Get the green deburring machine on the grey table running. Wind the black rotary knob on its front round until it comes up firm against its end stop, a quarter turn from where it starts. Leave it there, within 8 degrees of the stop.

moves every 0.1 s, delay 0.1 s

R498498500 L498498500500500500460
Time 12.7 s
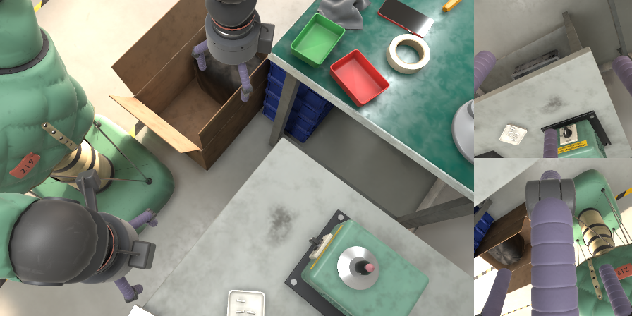C572 R456650259500600500437500422102e374558270 L496655341500600500563500578102e434551385

L500501497498502498460
L502506491496506496460
L506512484493510493500
R499499500 L508518477491513490500
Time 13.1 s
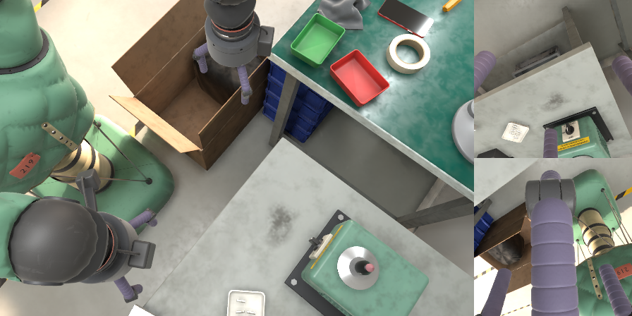C572 R456650260500600500437500422102e374558270 L497656339502600497566501575099e434551385

L511522472489515488460
L512525468489516487470
L513527466489517487500
L513528465489517486500
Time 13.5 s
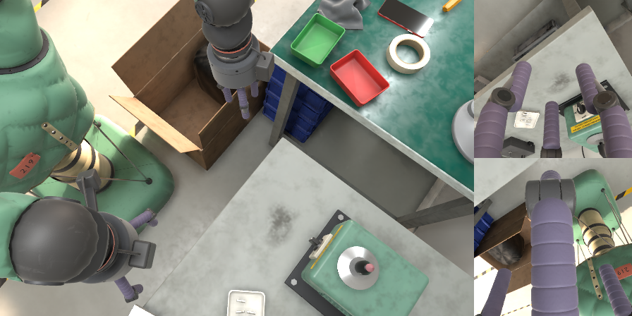C572 R456650260500600500437500422102e374558270 L501665329514598484578499562046e436553383

L513528466490516486500
L513527466490515485500
L514527465490515484500
L515526465490514483500
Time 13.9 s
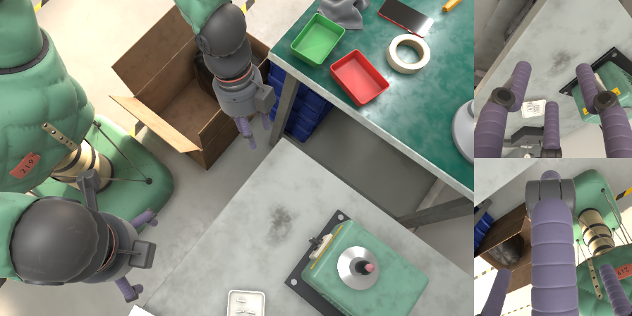C572 R456650260500600500437500422102e374558270 L506675317525592469588492546046e443558379

L515524467492512483500
L513521471493510484500
L510518474493509485500
L511518473493509484500
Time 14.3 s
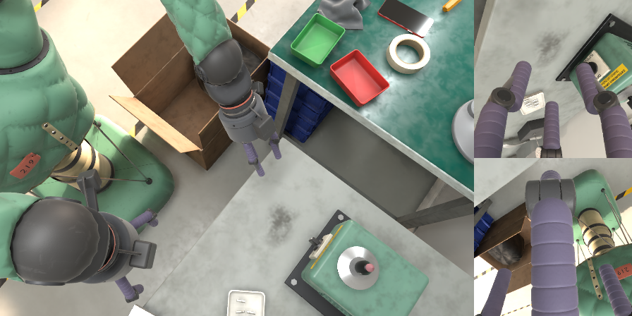C572 R456650260500600500437500422102e374558270 L512684306536583456591479534046e449566374

L514520470493509482500
L517523467494509480500
L518523466494508479500
L520522466494507478500
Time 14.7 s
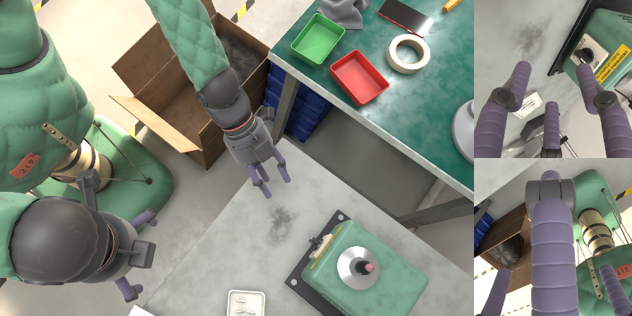C572 R456650260500600500437500422102e374558270 L516691297545572447589465527046e448580370

L521521466494506477500
L522519467494505477500
L523517467495504477500
L523514469495502476500
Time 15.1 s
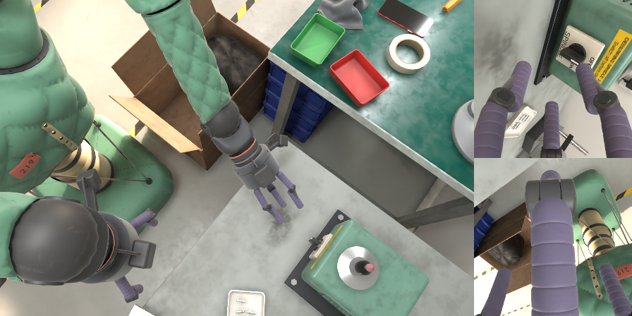C572 R456650260500600500437500422102e374558270 L525700283558552438578442523046e452597362

L522511472495501476500
L519508477495500477500
L518504481496499478500
L514502485497498480500
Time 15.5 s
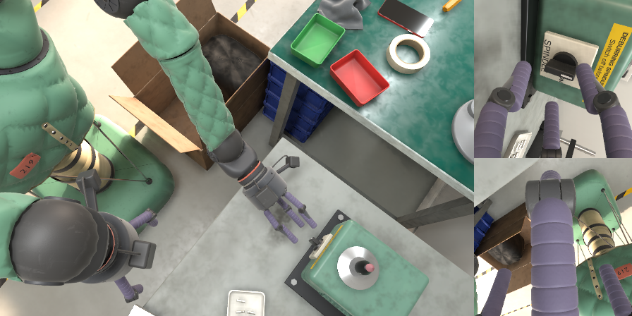C572 R456650259500600500437500422102e374558270 L533704274568532434560424526046e455614355

L511500489497498483500
L507500492498498487500
L505499494498499492500
hold
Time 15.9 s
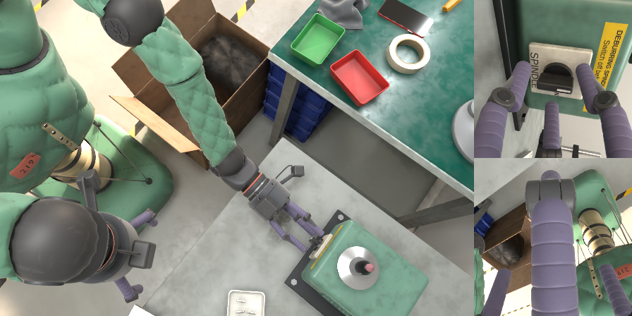C572 R456650260500600500437500422102e374558270 L537705270574516435544415529046e455625350

L501497498
L500497500500500499500
hold
hold
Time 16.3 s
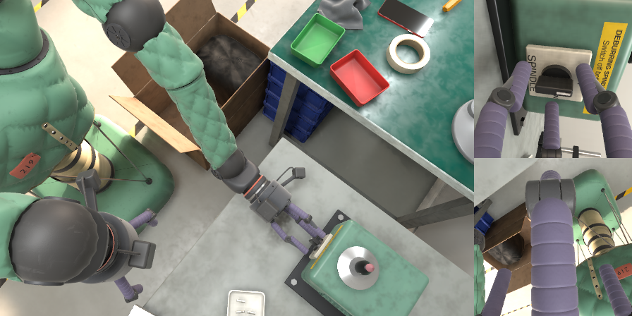C572 R456650260500600500437500422102e374558270 L538705269575514435542414530046e455628349

hold
hold
hold
L498497500
L498496500
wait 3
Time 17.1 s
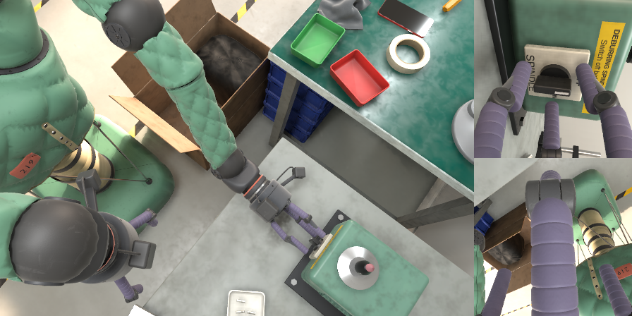C572 R456650260500600500437500422102e374558270 L538705269575514435542414530046e455627349

L498498500500500500460
L498498500500500500460
L499498500500500500460
L499498500
L499498500500500500461
hold
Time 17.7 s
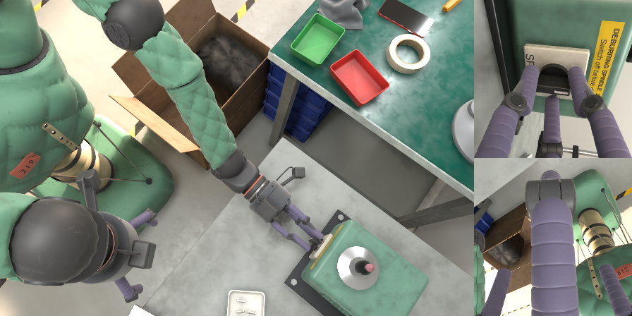C572 R456650260500600500437500422102e374558270 L538705269575514435542414530022e455627349

hold
hold
L498498499501500499500
L498498499508502493500
L498498499517504485500
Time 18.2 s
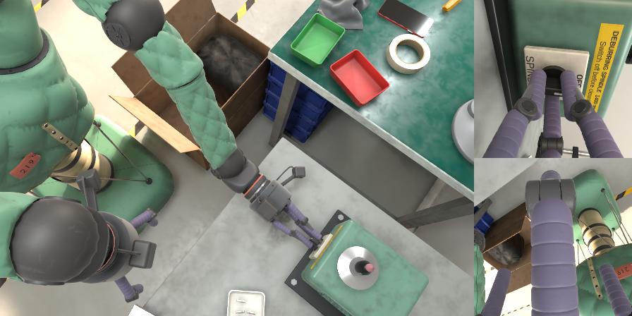C572 R456650260500600500437500422102e374558270 L538705270575514436542414530016e455627349

L497497499528506476500
L497497498536508469500
L497497498542510464500
L497497498544512462500
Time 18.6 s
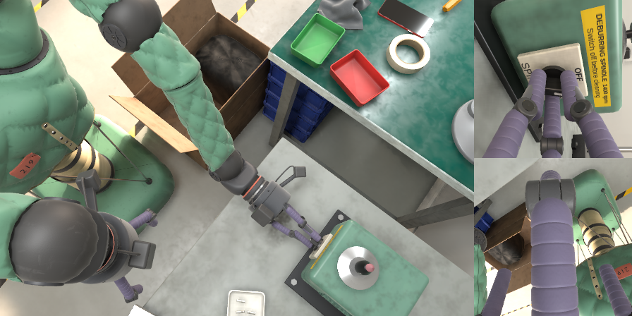C572 R456650259500600500437500422102e374558270 L538704270577514438520402502016e454627349

L496498498544513463500
L496498498542512465500
L496499498538511469500
L497499498533509474500
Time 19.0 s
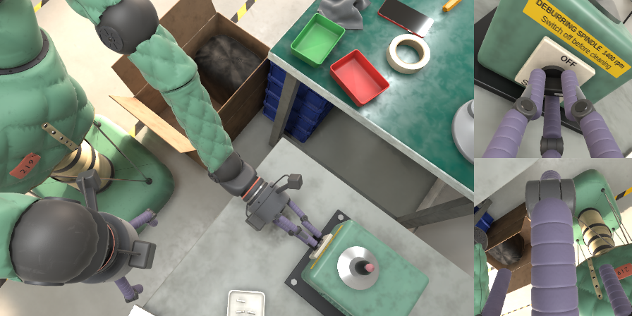C572 R456650259500600500437500422102e374558270 L538704269577513438481412458017e453629348

L497499499527508479500
L497499499521506485500
L497499499516506490500
L497499499511504493500
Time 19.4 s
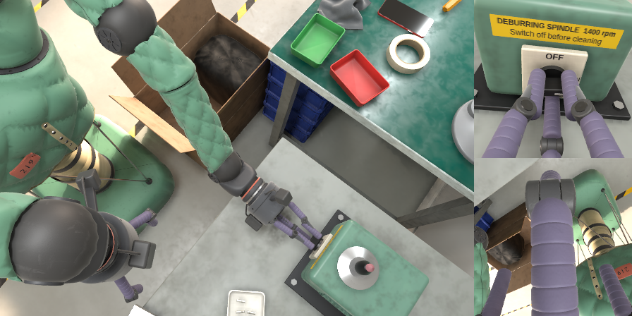C572 R456650260500600500437500422102e374558270 L537704269577512437451447431017e452630349

L498499500508504496500
hold
L498499500
hold
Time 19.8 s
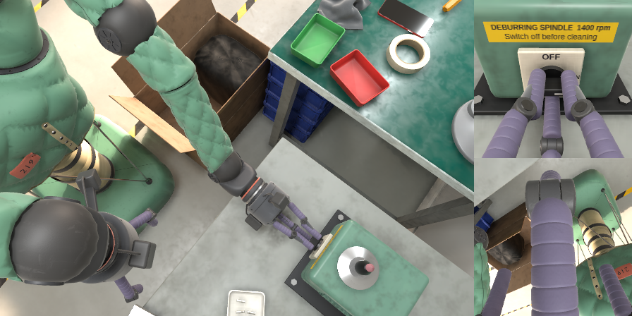C572 R456650260500600500437500422102e374558270 L537704269576512437448453429017e452630349

hold
hold
hold
L498499500505503499539
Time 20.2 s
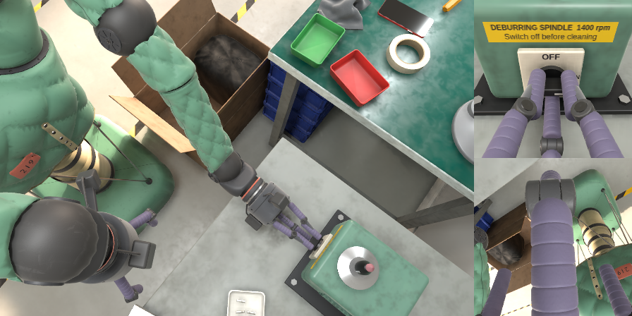C572 R456650260500600500437500422102e374558270 L537704269576512437448453429017e452630349

hold
hold
hold
hold
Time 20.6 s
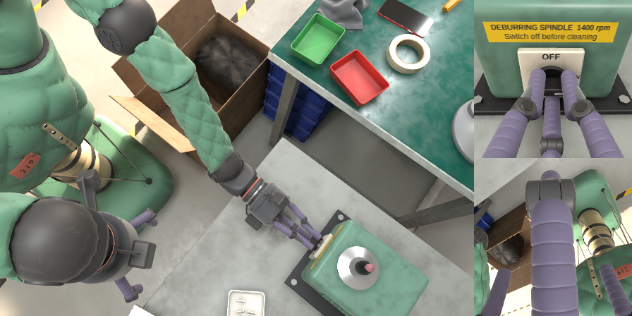C572 R456650260500600500437500422102e374558270 L537704269576512436448453429019e452630349

hold
hold
hold
L497497501500500500500
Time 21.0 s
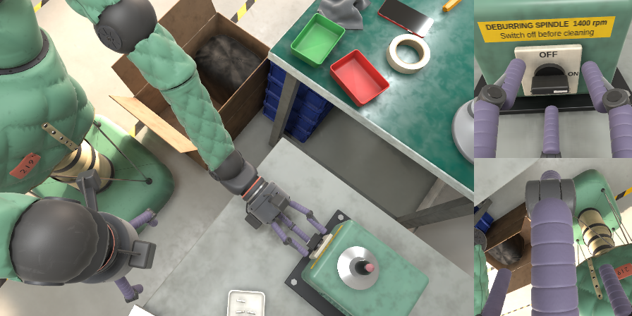C572 R456650260500600500437500422102e374558270 L537704269575514435446456428056e452629349

L493497505498500502500
L486494511495499504500
L478489518493499506500
L471483524492498506500
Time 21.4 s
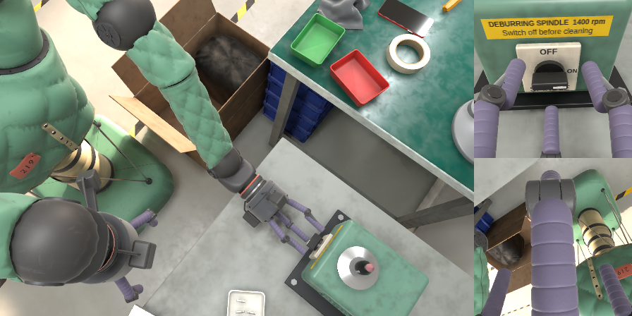C572 R456650259500600500437500422102e374558270 L535704270575514435447454429056e451627350

L467476528492498507500
L466471528492498507500
L471469524493499506500
L477473518494499504500
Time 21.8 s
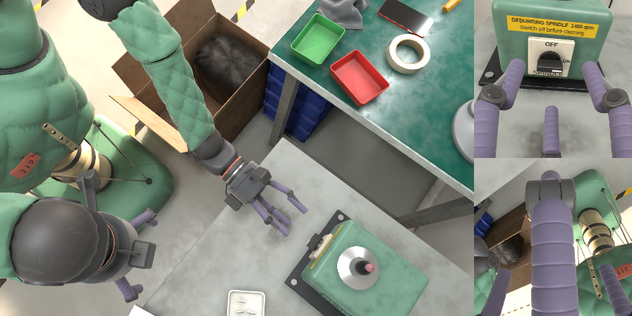C572 R456650260500600500437500422102e374558270 L525697279575515435453443433056e447616357

L487482510
hold
hold
hold
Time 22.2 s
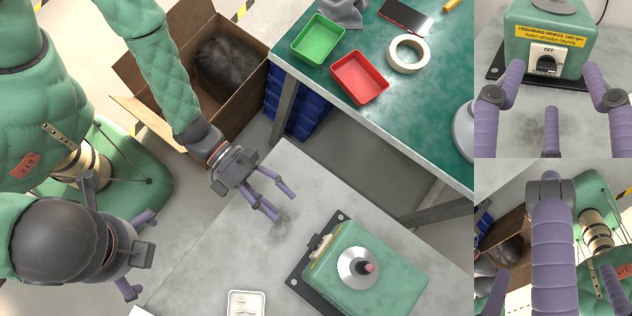C572 R456650260500600500437500422102e374558270 L519691284575514435456438435056e443609362

hold
R498498500
hold
hold
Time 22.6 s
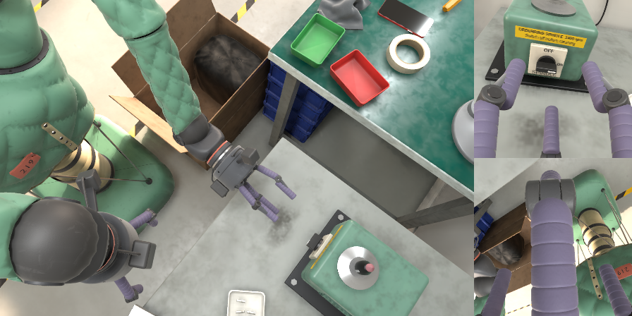C572 R456650260500600500437500422102e374558270 L519690284575514435456438435056e443609362

hold
hold
hold
hold
